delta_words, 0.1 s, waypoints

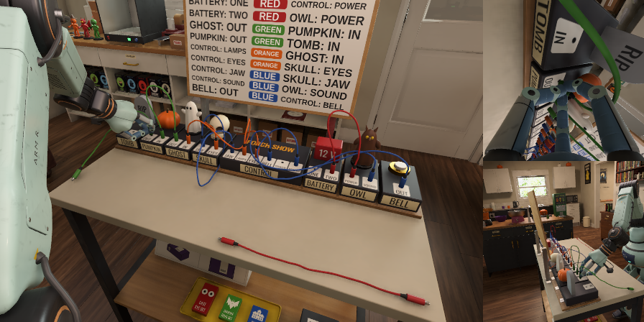R -300 415 783, 39 72 58, 44 -70 57, 0, tips 0 -3 142, 10 2 145, -9 3 145. Base. Camera 491, 0 56 83, 100 0 0

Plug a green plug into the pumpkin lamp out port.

R down 5 tipaway 0 open 19t500514490i472488478m528487478 B500500500
